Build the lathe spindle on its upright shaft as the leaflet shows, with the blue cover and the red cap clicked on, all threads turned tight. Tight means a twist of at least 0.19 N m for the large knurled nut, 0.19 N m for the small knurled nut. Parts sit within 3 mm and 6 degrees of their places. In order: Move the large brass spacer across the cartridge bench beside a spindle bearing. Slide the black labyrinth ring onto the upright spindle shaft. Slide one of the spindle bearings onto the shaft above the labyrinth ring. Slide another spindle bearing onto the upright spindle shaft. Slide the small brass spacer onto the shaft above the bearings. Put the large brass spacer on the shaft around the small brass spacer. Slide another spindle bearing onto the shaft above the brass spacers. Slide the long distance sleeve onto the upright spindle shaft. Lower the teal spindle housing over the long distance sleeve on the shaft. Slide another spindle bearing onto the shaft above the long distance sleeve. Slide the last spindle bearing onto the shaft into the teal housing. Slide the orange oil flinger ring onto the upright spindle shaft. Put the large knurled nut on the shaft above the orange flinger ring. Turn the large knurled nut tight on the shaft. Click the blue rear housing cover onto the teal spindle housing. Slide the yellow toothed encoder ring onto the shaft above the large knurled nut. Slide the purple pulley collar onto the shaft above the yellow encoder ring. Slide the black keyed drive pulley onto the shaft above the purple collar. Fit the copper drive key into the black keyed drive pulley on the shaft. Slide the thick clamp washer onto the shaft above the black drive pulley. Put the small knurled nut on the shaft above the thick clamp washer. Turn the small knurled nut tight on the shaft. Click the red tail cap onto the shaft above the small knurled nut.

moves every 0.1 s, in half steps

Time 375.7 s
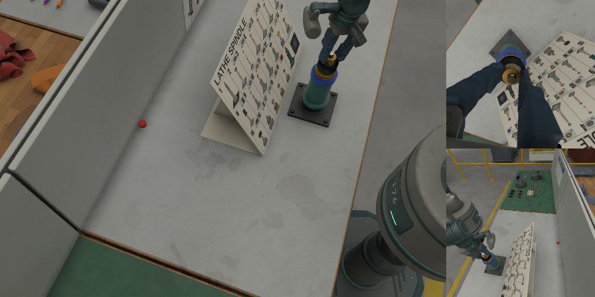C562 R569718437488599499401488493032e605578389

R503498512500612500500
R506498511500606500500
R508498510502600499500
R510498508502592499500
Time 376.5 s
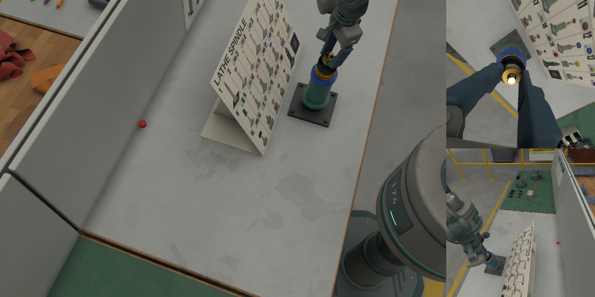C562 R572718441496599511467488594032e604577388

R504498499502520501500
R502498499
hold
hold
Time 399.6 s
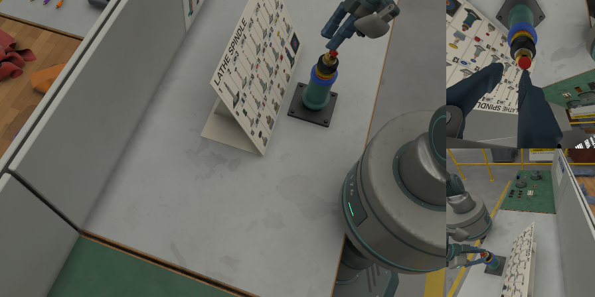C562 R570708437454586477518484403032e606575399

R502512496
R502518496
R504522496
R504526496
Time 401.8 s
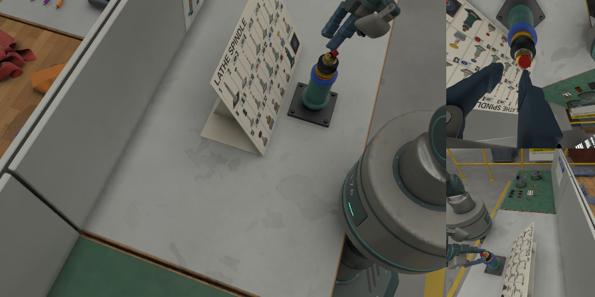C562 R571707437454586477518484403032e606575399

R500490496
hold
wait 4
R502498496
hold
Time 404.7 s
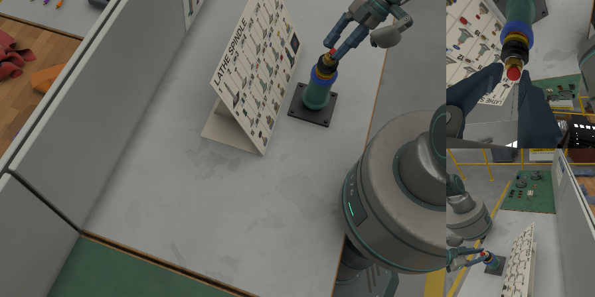C562 R574713433445576466541489409032e611582408

hold
R501498498500500500482
hold
hold
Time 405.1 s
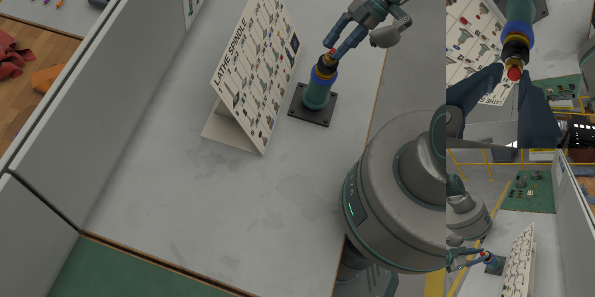C562 R574713433445576466541489409028e611582409

hold
hold
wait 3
R502494499
R502492499
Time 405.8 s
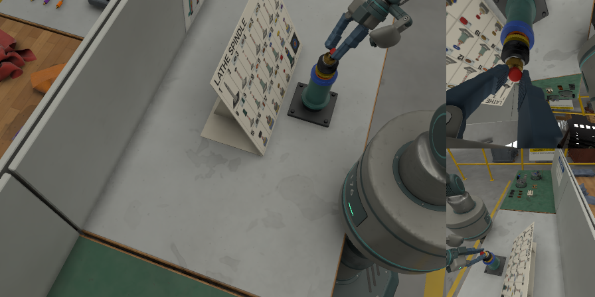C562 R574713433445576466541489409023e611582408

R501490498505500491500
R501490498507498481500
R499490498510498472500
R499492498512500466500
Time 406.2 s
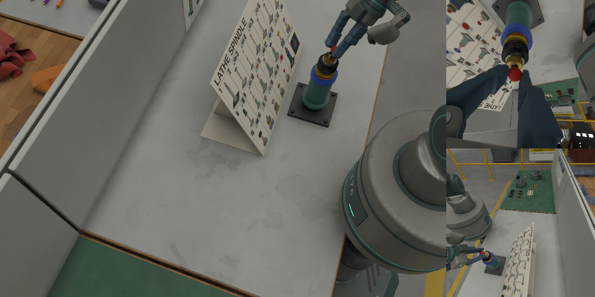C562 R574711433453582468540488409023e607577403

R499492498513500464500
R499494498513500464500
R499496498513500464500
R499498498513500464500
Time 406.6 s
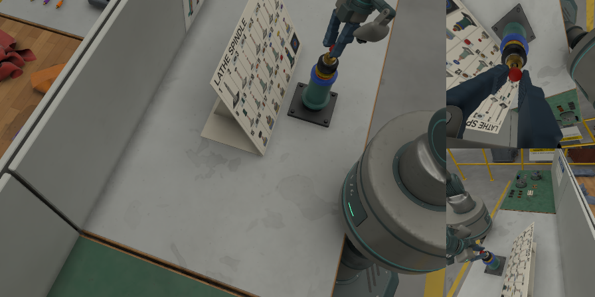C562 R573710433480595478536486408023e599572395

R501500498513500464500
R501500498512500468500
R501498498508500473500
R503498499507500479500
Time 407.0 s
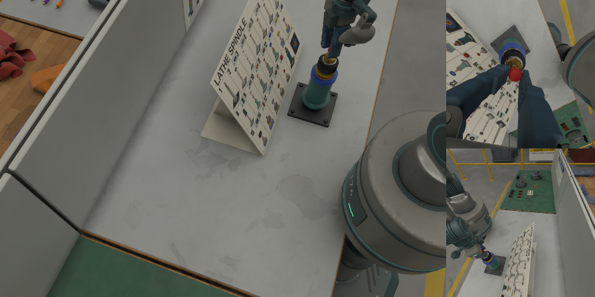C562 R573711433503599486533486407023e592571390

R503498499
hold
R503498497500500500500
hold
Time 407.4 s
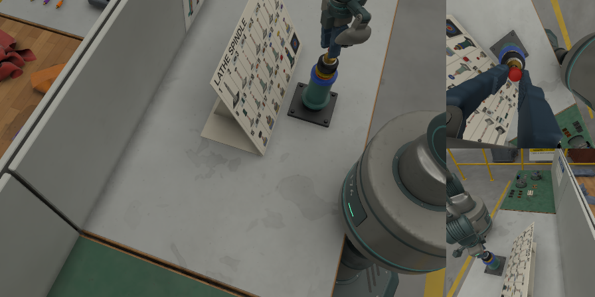C562 R573711433508599487532485406023e590571390

R501498498
hold
R503498499499500496500
R505500497499500491500
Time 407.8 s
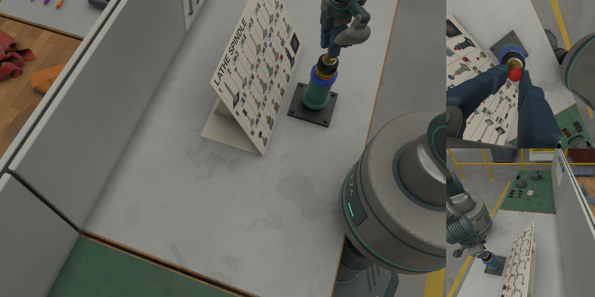C562 R573711433509599487532485406023e590572390

R503502497496500486500
R503502497497500484500
R504502499498500487500
R505500497497500491500
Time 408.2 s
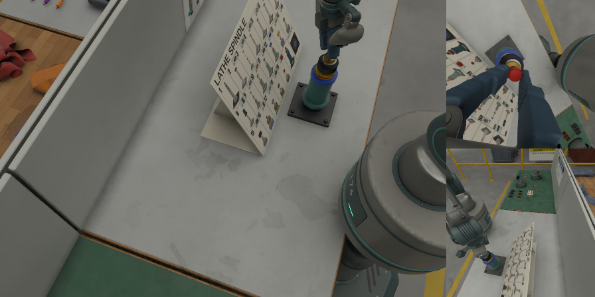C562 R573712433518597485530480407023e586574392

hold
hold
hold
R502500499501500498500
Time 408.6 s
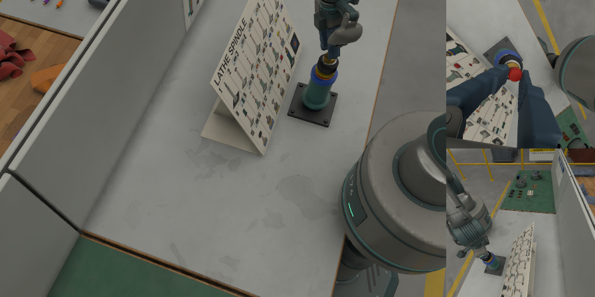C562 R573712433521596484529478407023e585575393

R502502499499500498500
R503504497
R503502497
R503502497
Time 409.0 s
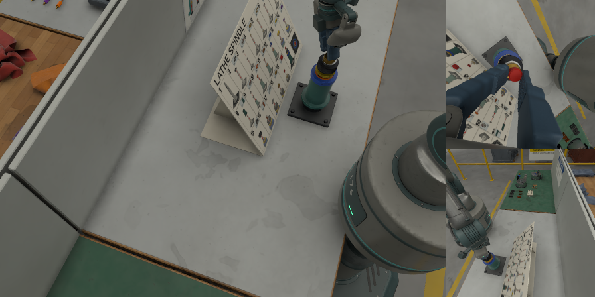C562 R574713433522596483529477407023e585576394

R502502499
R501504498
R502504499
R503504497
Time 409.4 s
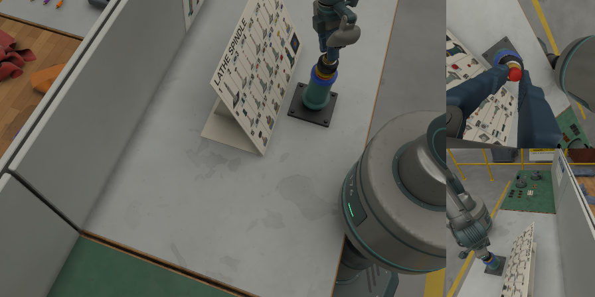C562 R573714433522596483529477407023e584576395

hold
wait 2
R502500499
R502502499
R502504499
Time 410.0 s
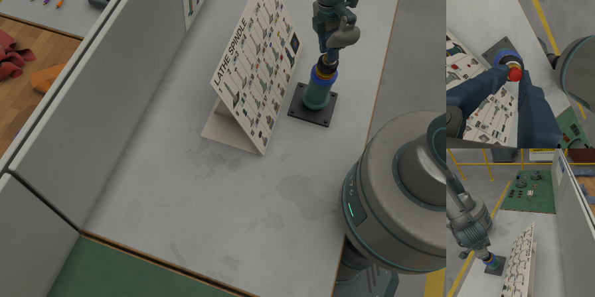C562 R573715433522596483529477407023e584577395

R502504499
R502506499
R502508499
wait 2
R503510497
R503512497
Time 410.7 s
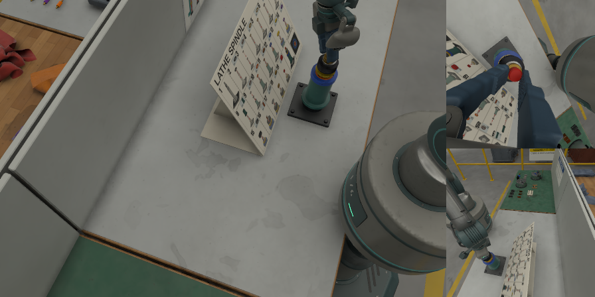C562 R573715433522596483529477407023e584577395

R503514497
R503516497
hold
R503516497
R503516497498500499500
hold
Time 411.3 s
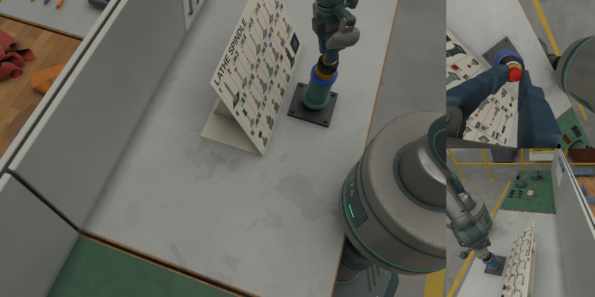C562 R573715433523596484529477407023e584577396

R503514497
R503508497
R503502497498500499521
R503500497
